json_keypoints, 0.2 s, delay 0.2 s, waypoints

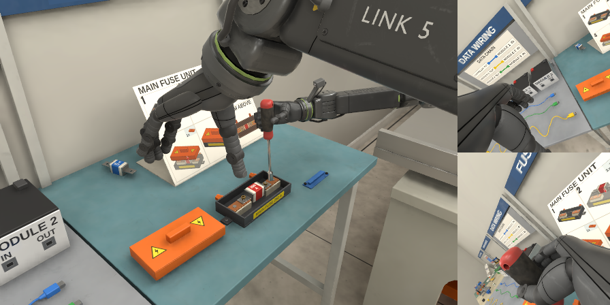R 516 -115 234, 0 100 -1, 100 0 -1, 21, tips 15 20 105, 17 54 105, 4 53 105, -11 51 102, -23 50 91. L 398 376 425, 0 0 -100, -100 0 0, 81, tips 13 10 103, 18 -89 104, 3 -90 105, -11 -90 102, -24 -88 86. Base. Camera 201 678 648, 40 -76 -51, -89 -46 -1
{"right": {"points": [515.6, -234.6, 234.3, 495.7, -114.6, 234.0, 536.5, -114.7, 233.4], "thumb": [14.8, 20.0, 104.6], "index": [17.1, 53.9, 105.0], "middle": [4.0, 53.0, 105.0], "ring": [-10.6, 51.1, 102.2], "little": [-23.1, 50.4, 91.4]}, "left": {"points": [398.5, 375.9, 545.4, 348.0, 375.7, 425.5, 448.6, 375.8, 425.3], "thumb": [12.6, 10.4, 103.3], "index": [17.7, -89.0, 104.3], "middle": [3.4, -89.5, 105.2], "ring": [-10.6, -90.1, 102.1], "little": [-23.7, -87.9, 85.7]}, "base": [0.0, 0.0, 0.000]}

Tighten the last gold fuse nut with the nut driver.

{"right": {"points": [557.1, -173.1, 250.6, 565.2, -52.7, 247.7, 590.9, -57.5, 242.5], "thumb": [16.8, 52.9, 91.3], "index": [17.1, 37.9, 99.2], "middle": [3.8, 44.9, 101.7], "ring": [-10.3, 45.7, 100.2], "little": [-23.2, 49.6, 91.3]}, "left": {"points": [398.6, 375.9, 545.3, 348.1, 375.8, 425.4, 448.7, 375.8, 425.3]}}
